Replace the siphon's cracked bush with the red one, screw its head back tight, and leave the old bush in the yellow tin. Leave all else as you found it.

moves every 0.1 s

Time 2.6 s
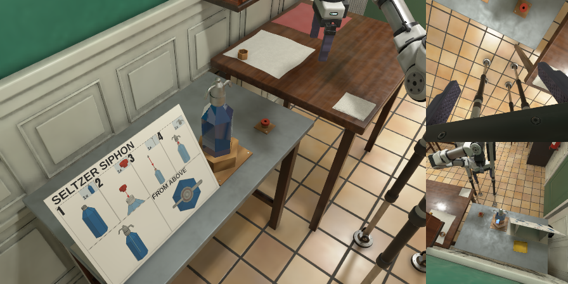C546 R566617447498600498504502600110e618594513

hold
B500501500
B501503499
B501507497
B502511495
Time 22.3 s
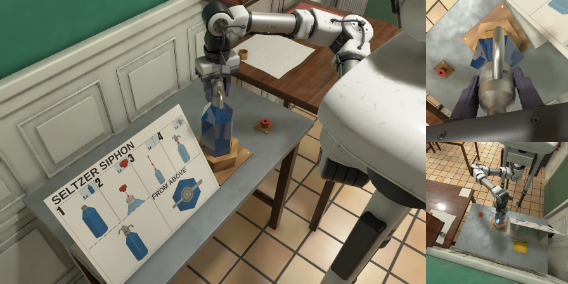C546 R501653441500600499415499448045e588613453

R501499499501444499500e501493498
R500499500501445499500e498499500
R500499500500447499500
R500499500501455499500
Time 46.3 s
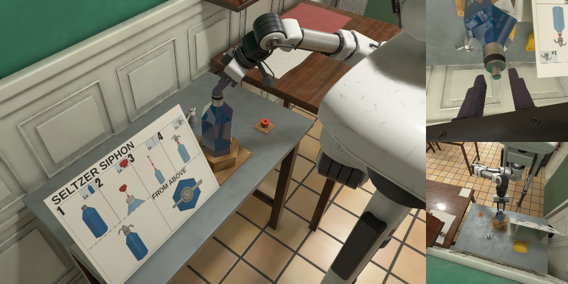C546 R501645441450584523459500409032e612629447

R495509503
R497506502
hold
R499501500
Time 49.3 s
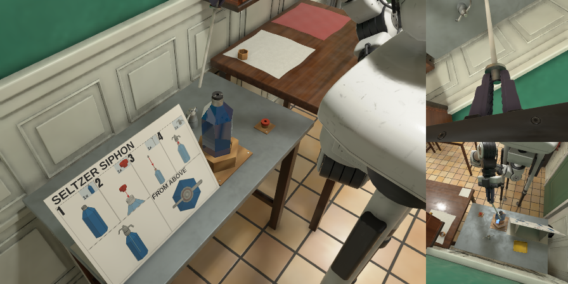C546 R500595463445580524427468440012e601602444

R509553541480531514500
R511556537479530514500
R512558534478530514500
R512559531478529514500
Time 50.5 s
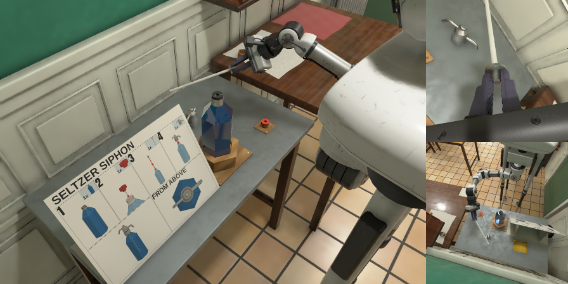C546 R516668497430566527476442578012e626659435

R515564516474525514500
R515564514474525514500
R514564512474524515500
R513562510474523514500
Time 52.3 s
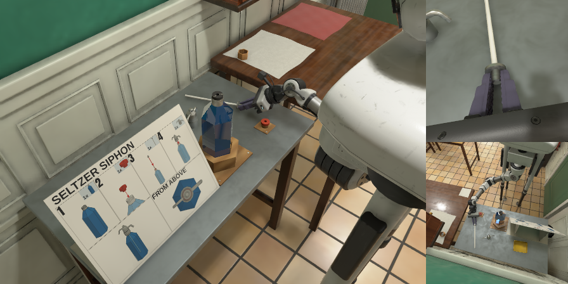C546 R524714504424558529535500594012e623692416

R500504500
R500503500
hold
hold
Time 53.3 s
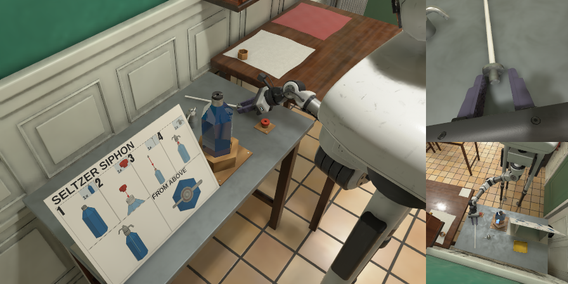C546 R524716504424558529535500594039e623692416

hold
hold
hold
R500493500
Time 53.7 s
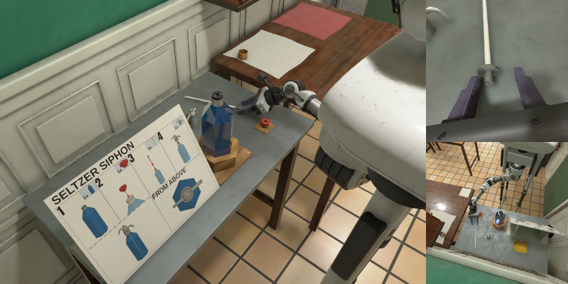C546 R524716504424559529535500594048e623692416

R500480500
R499464497499500499500
R497451490498501496500
R495443482497501493500
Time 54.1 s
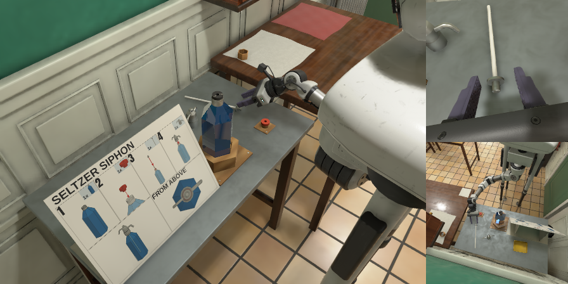C546 R523703502426561528536500593048e625686420

R492440476497501492500
R490440472497501492500
R489442468496501492500
R488444465496501492500
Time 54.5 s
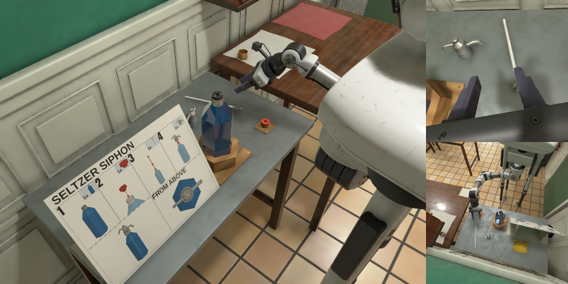C546 R520678491434570527537500593048e629668428

R487446463497501492500
R486449460497501492500
R485451456497501492500
R484455453496501492500
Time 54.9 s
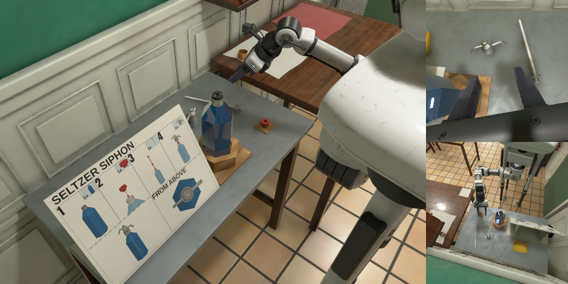C546 R514657475443578524539500592048e627648437

R482460449496501492500
R481468446497501493500
R480476443497501493500
R481487447497501493500
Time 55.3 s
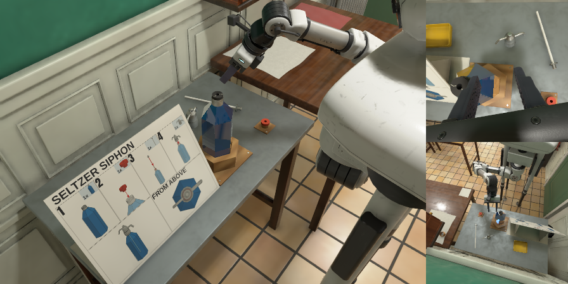C546 R507643453452585522541500591048e618628443

R485497457498500494500
R490503473498500497500
R496503488
hold
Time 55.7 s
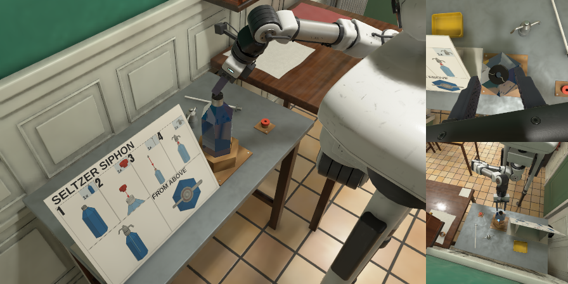C546 R502643440457588520541500591048e611620446

R500500500500500500500
hold
hold
R499502501
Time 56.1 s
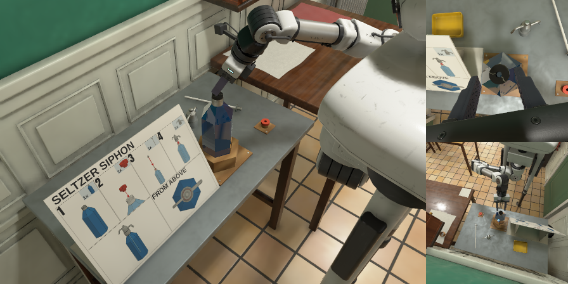C546 R502643440457588520542500591048e611620446

R498505501
R497509501e497508503
R496512502e497508503
R495514503e497508503
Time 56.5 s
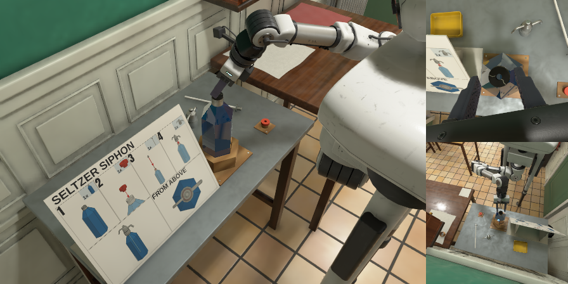C546 R501646441457588520541500591048e610622447

R495513502
R496510501
R497506501
R499503501
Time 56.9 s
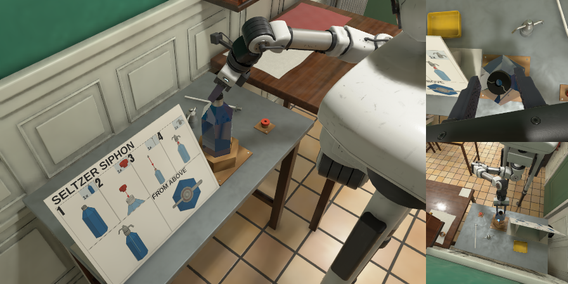C546 R499650442457588520541500591048e609624448

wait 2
R500500500
R500500500500500500460
R500500500500500500460
R500500500500500500460
hold
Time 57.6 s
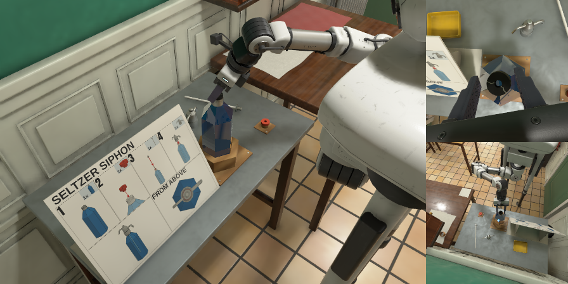C546 R499651442457588520541500591041e609624448

hold
R500500500500500500466
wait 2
R500499500
R500492500
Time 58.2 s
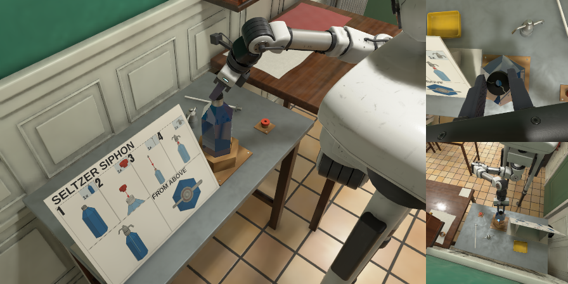C546 R499650442457588520541500591030e609624448

R497483501
R486478503498502498500
R472478506497503496500
R455489508496505495500
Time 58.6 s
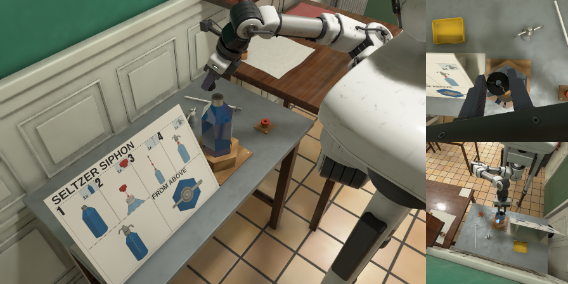C546 R492642443461590518544501590030e601617450

R443501507496506495500
R438512503496506495500
R439519499496506494500
R442526495497506495500
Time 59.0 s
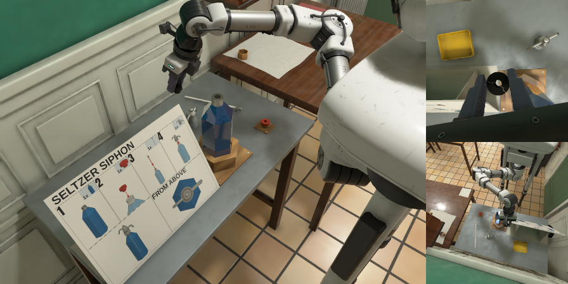C546 R467647444470594515552503586030e574610454

R443530491497506495500
R446533487497506495500
R448535484496506494500
R450538481497507494500
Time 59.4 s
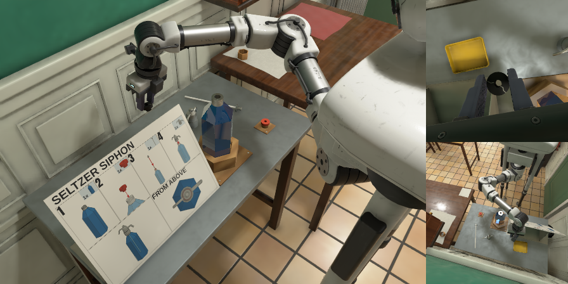C546 R445661439480597512559503581030e548612452

R452540479497507495500e441521485
R455541477497506495500
R460540476497506495500
R469534478498505496500
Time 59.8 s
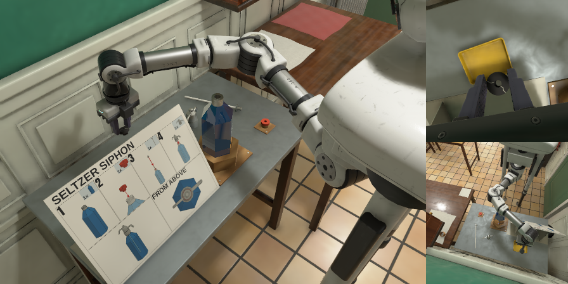C546 R428677430489599509566501575030e525620444

R478526483499504497500
R489514491
hold
R500501500
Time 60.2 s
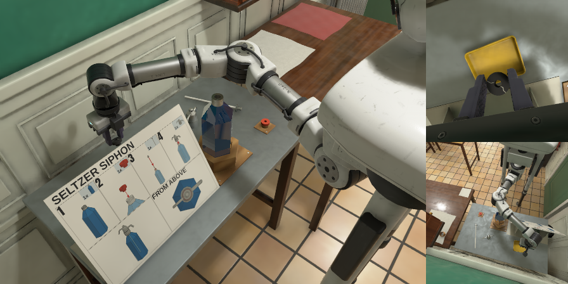C546 R424682427491599509568500573030e517623440

hold
hold
hold
Re499491498
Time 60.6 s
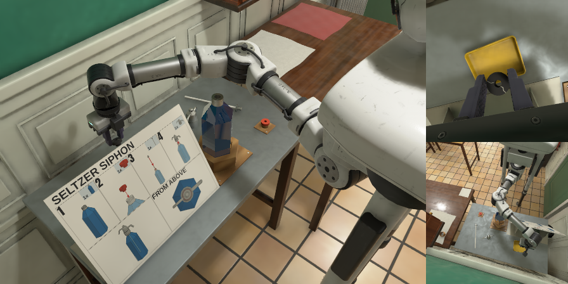C546 R424682427491599509568500573030e517624440

Re500477495
Re500466491
Re498463487
Re499464485
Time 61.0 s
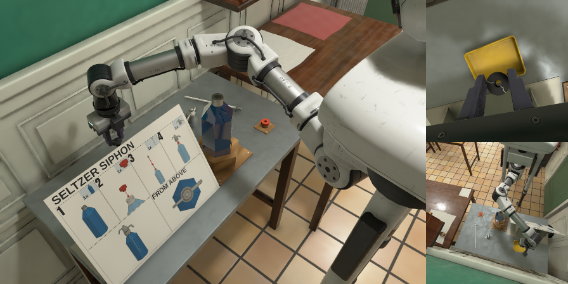C546 R424682426491599509568500573030e517612437

R500499500e497465482
Re496467480
Re495471479
Re494474478
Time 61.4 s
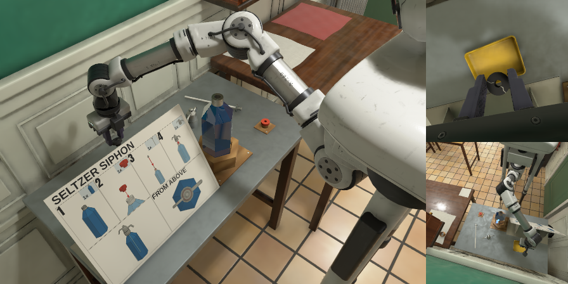C546 R424682426491599509568500573030e515599429

Re494476477
R500499500e495483483
Re498493492
hold
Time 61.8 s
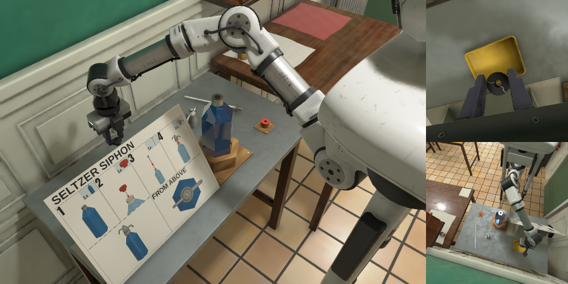C546 R424682426491599509568500573030e514592422

R500500500
hold
R500500500
R500504500
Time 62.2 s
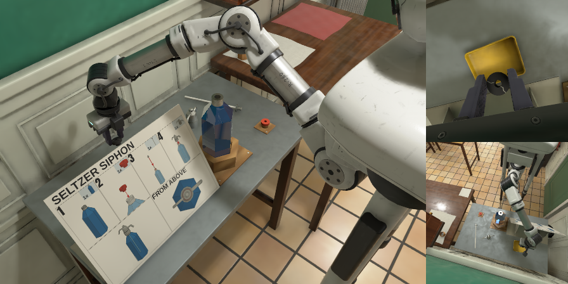C546 R424682426491599509568500573030e514592422

R500509500
R500519500e498516511
R500528500e498526518
R500536501e498533520
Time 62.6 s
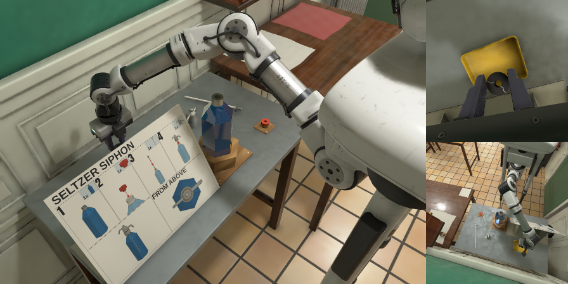C546 R424691426491599509568500573030e513598426

R500539500e497535518
R500539499e497537516
R500537500e498537515
R500532501e498530510
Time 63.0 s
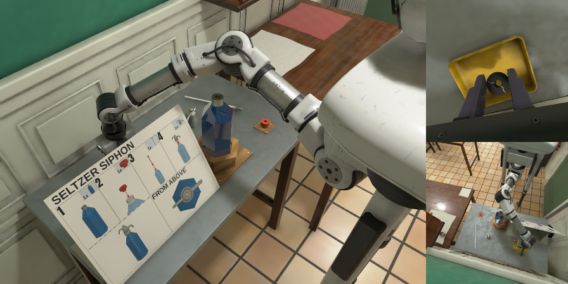C546 R424706426491599508568500573030e512613433

R500526500
R500519500
R500514500
R500509500
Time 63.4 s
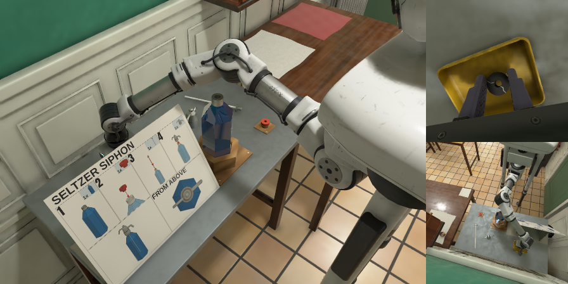C546 R424714427491599509568500573030e511619434

R500505500
hold
hold
R500502500500500500518
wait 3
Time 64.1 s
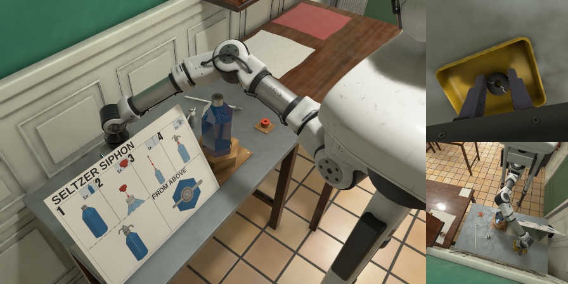C546 R424714427491599509568500573035e511619434

hold
hold
R500495499
R500485499
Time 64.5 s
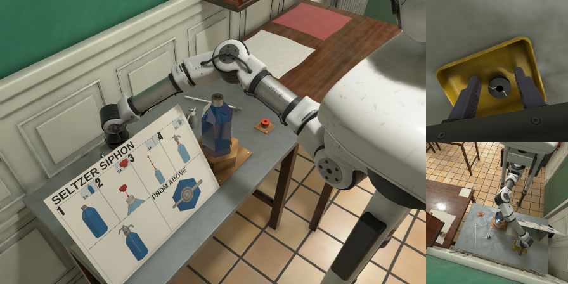C546 R424713426491599509568500573048e511619434

R500473500
R500461501
R500454500
R500451500e509484502
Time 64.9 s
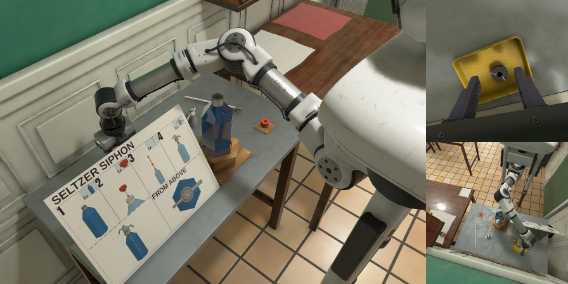C546 R424697426491599509568500573048e513612434

R502453503e510488504
R508458512501501500500e516493510
R516465524502503501500e524497517
R529476539503504501500e536501524
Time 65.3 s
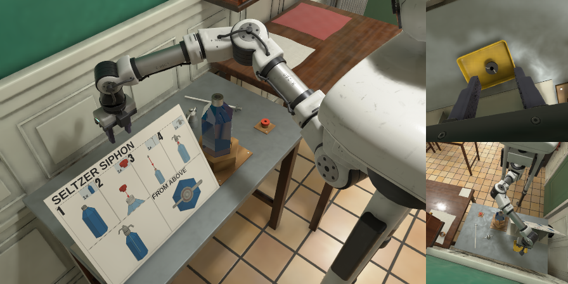C546 R428681433490599511570499572048e520608438

R540486549503504502500e546502528
R547492552504504502500e553503528
R550495549504505502500e555499523
R553498545504505502500e556500519
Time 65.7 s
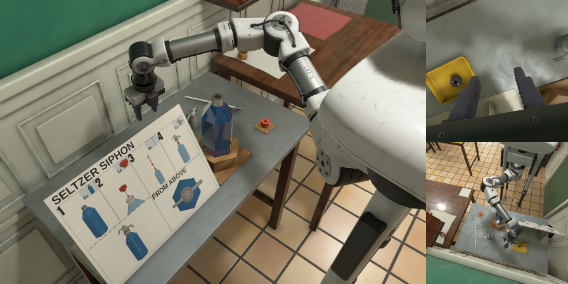C546 R447678453488598517574498567048e541609449

R555500542504505502500e559506517
R558502539504504502500e561506513
R559503535504504503500
R561504531504505503500
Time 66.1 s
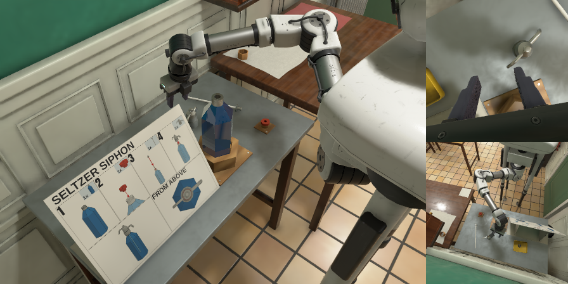C546 R471678468484596524578497562048e566610454

R563506528504505503500
R565507524504505502500
R566508520504504502500
R567510516503504503500
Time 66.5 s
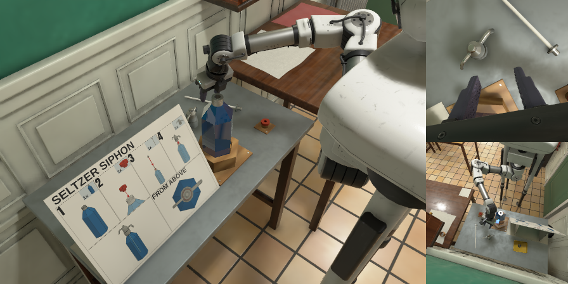C546 R498681478483594531582497557048e592608450

R567512512503504503500
R567514508503505503500
R566517504504505503500
R565522500504504503500
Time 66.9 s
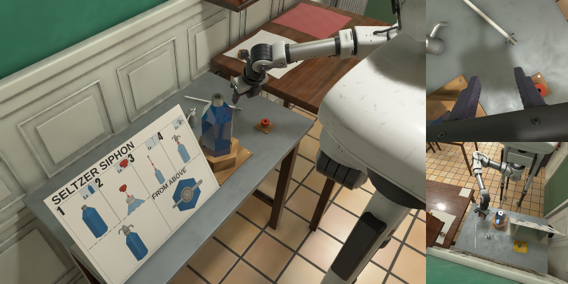C546 R525687480480591537586498551048e618610439

R561527496503504503500
R553534494503504503500
R541535494503504503500
R524530496502503502500
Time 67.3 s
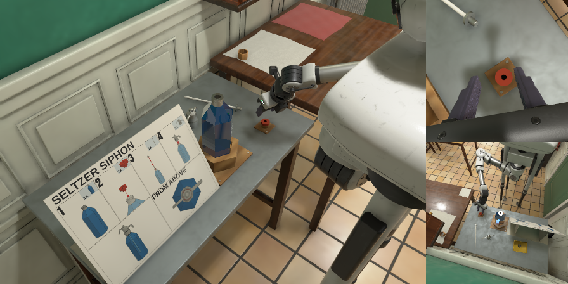C546 R545700478478588542589500546048e636618425

R510521498
R502511499501500500500
hold
hold
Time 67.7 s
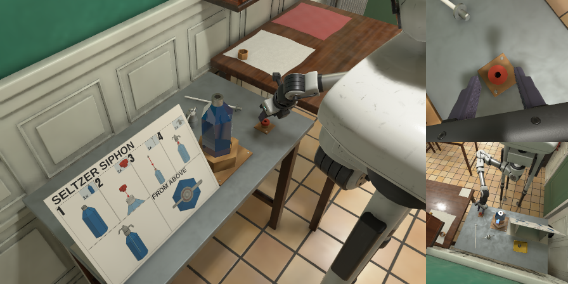C546 R546704478478588543589500546048e639622424

hold
R499502501
R499504502
R498508503
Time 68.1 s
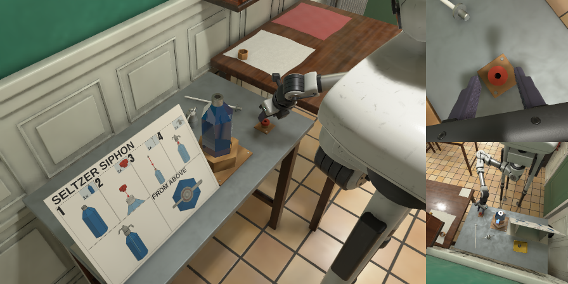C546 R546705478478588543589500546048e638623424

R498511504
R497513504
R497513505
R498510503
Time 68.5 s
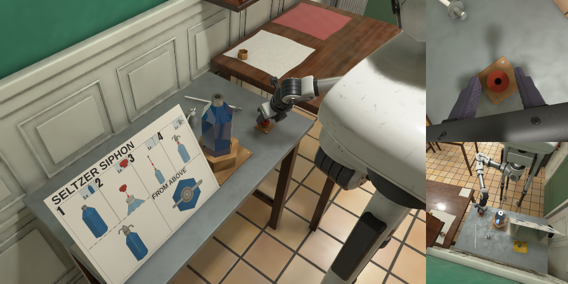C546 R544710480478588543589500546048e637627427

R499506502
hold
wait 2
R500500500500500500460
R500500500500500500460
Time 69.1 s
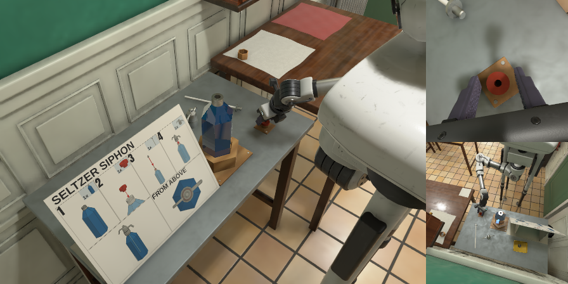C546 R544711480478588543589500546048e637628427

R500500500500500500460
R500500500500500500460
R500500500500500500469
hold
R500495500
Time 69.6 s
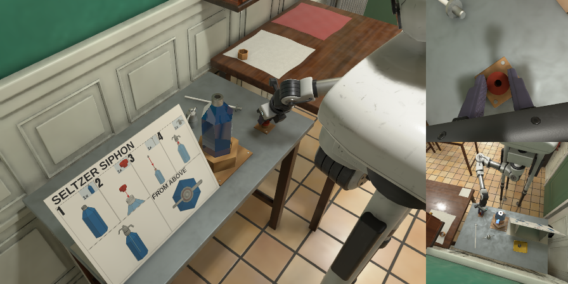C546 R544711480478588543589500546031e637628427

R500487500
R499473497499497500500
R499460492499493500500
R497450483499489499500e504457481
